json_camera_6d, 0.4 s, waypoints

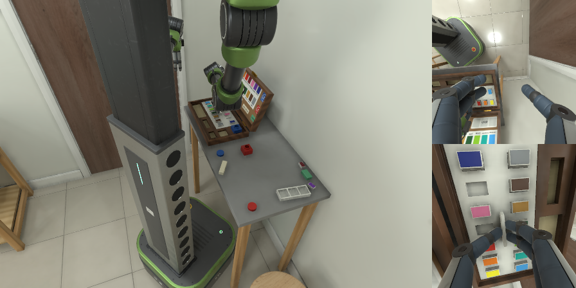R 19 -191 1457, -15 76 64, -93 12 -36, 3, tips 0 -10 144, 12 10 147, -12 10 147. L -204 -419 1404, -2 73 68, -16 -68 72, 59, tips 0 39 146, 12 -38 147, -12 -37 147. Base. Camera 1700, 2 -73 -68
{"right": {"position": [0.019, -0.191, 1.457], "rotation": [0.348, 0.643, -0.682, -0.926, 0.120, -0.359], "gripper": 0.003, "thumb": [0.000, -0.010, 0.144], "index": [0.012, 0.010, 0.147], "middle": [-0.012, 0.010, 0.147]}, "left": {"position": [-0.204, -0.419, 1.404], "rotation": [-0.987, 0.098, -0.129, -0.161, -0.676, 0.719], "gripper": 0.059, "thumb": [0.000, 0.039, 0.146], "index": [0.012, -0.038, 0.147], "middle": [-0.012, -0.037, 0.147]}, "base": [0.000, 0.000, 0.000]}

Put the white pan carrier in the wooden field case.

{"right": {"position": [0.019, -0.191, 1.458], "rotation": [0.348, 0.643, -0.682, -0.925, 0.119, -0.360], "gripper": 0.011, "thumb": [0.000, -0.013, 0.144], "index": [0.012, 0.015, 0.147], "middle": [-0.012, 0.015, 0.147]}, "left": {"position": [-0.204, -0.419, 1.405], "rotation": [-0.987, 0.097, -0.130, -0.161, -0.677, 0.719], "gripper": 0.060, "thumb": [0.000, 0.040, 0.146], "index": [0.012, -0.038, 0.147], "middle": [-0.012, -0.037, 0.147]}, "base": [0.000, 0.000, 0.000]}
